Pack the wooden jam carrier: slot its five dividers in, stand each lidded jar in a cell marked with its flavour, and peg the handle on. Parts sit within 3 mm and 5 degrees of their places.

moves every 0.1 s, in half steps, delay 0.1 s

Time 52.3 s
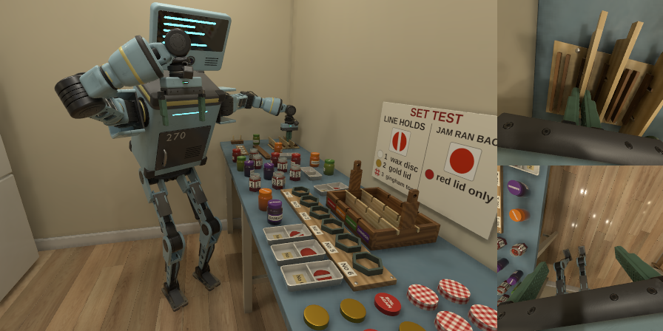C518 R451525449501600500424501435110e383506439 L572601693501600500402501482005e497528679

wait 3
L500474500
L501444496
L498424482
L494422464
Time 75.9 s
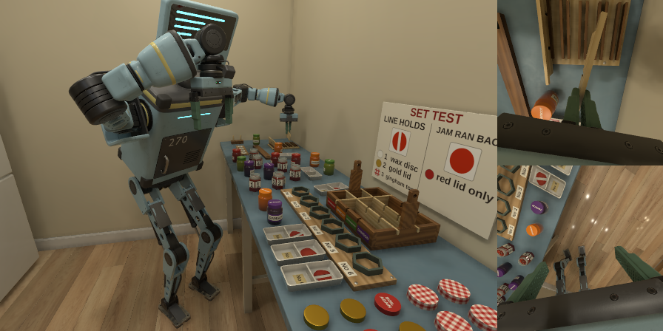C518 R475525434501600500436501423110e410506413 L566581664500600501600500495005e489517666

L517490398500526500500
L517490399500524500500
L517490399500524500500
L517490399500524500500e545516483
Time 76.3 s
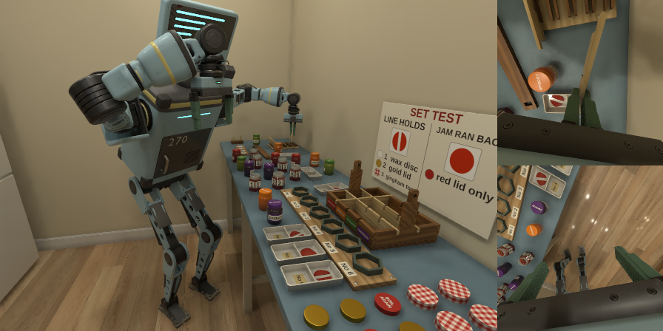C518 R475525434501600500436501423110e410506413 L569579645500600500598500479005e495517664

L517490399499524502500e551520479
L516490401497524501500e552522477
L516492408498524499500
L513494426500518500500
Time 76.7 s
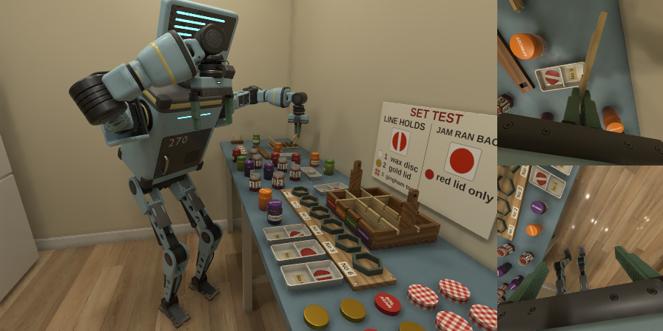C518 R475525434501600500436501423110e410506413 L573577621500600500591500460005e506521660

L508496450500512500500
L504496474
hold
hold
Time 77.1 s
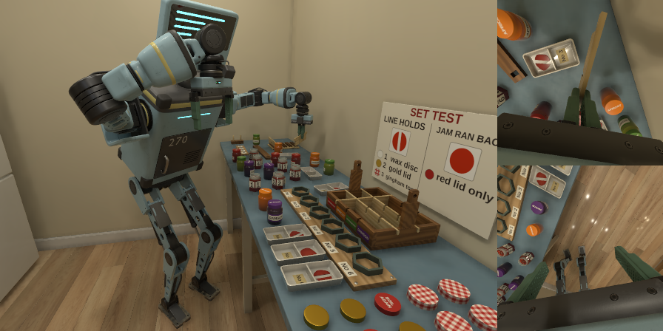C518 R475525434501600500436501423110e410506413 L575575609500600500587500451005e513523656

hold
B501499500
B503497500
B508493500
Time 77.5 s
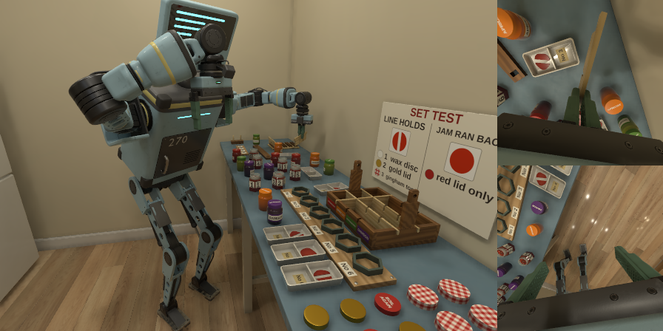C518 R475525434501600500436501423110e410506413 L575575608500600500587500451005e513523655

B515488500
B522483501
B527478501
B532474501
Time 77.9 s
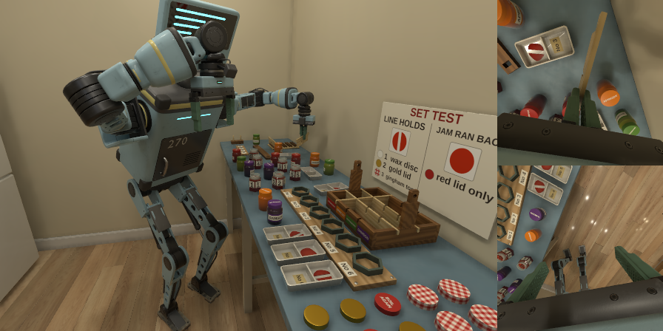C518 R477525425501600500436501423110e411506406 L577575600500600500587499451005e514523648

B536470501
B539467501
B542465501
B544464502
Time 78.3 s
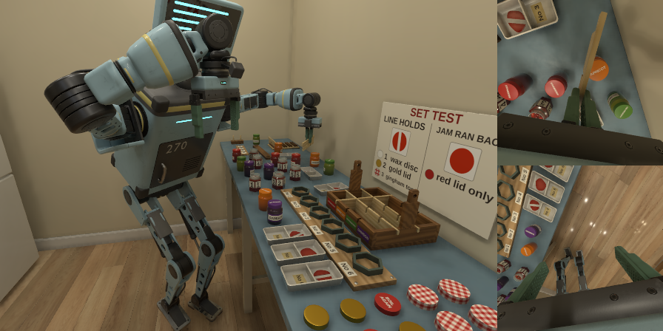C518 R481525405501600500436501423110e415506386 L580575580500600500587500451005e517523629

B545463502
B544463501
B544464501
B542466501
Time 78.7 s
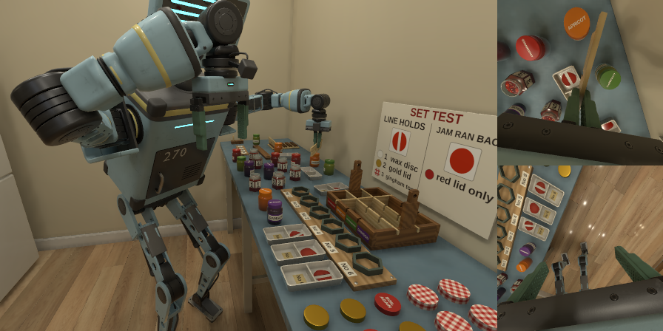C518 R486525383501600500437501423110e421506362 L584575559500600500587500451005e522523605

B540468502
B536470501
B531474501
B526478501
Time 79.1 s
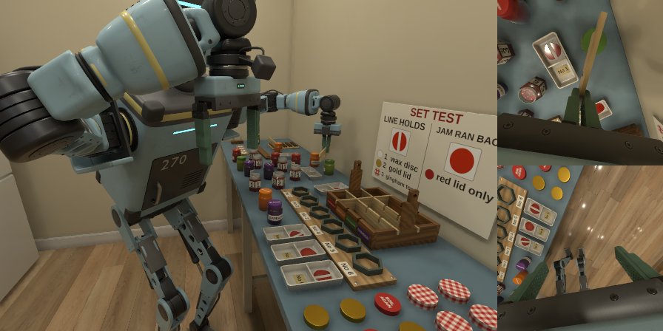C518 R491526359501600501437501422110e426506340 L589575535500600500588500452005e526523584

B521482501
B516487500
B510492500
hold
